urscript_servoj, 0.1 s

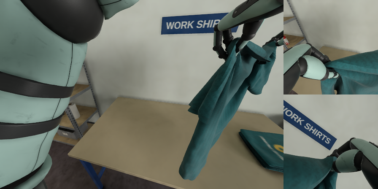R joints 107 67 -81 62 -106 24 -150, 709 -294 675, 75 26 -61, 63 -3 77, 0, tips 13 36 106, 19 44 106, 3 39 105. L joints 147 28 -81 75 148 -138 -167, 395 -70 677, 47 -28 -84, -53 -85 -1, 0, tips 12 -34 105, 19 -41 105, 3 -40 106. Torso joints 350. Base. Head 22 28. Camera 96 32 706, 80 33 -50, 37 -93 -1
servoj([1.8672, 1.1614, -1.4176, 1.0834, -1.8483, 0.4136, -2.6097]) # right
rq_move(255) # right
set_thumb([0.013, 0.036, 0.106]) # right
set_index([0.019, 0.044, 0.106]) # right
set_middle([0.003, 0.039, 0.105]) # right
servoj([2.5626, 0.4834, -1.4098, 1.3098, 2.5851, -2.4053, -2.9084]) # left
rq_move(255) # left
set_thumb([0.012, -0.034, 0.105]) # left
set_index([0.019, -0.041, 0.105]) # left
set_middle([0.003, -0.040, 0.106]) # left
set_torso([0.350])
set_base([0.000, 0.000, 0.0000])
set_head([0.3828, 0.4884])

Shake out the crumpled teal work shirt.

servoj([1.8672, 1.1618, -1.4177, 1.0839, -1.8497, 0.4134, -2.6080]) # right
set_thumb([0.018, 0.075, 0.082]) # right
set_index([0.014, 0.016, 0.091]) # right
set_middle([0.005, 0.027, 0.098]) # right
servoj([2.5628, 0.4841, -1.4095, 1.3116, 2.5845, -2.4049, -2.9079]) # left
rq_move(254) # left
set_thumb([0.018, -0.072, 0.083]) # left
set_index([0.013, -0.016, 0.090]) # left
set_middle([0.005, -0.025, 0.098]) # left
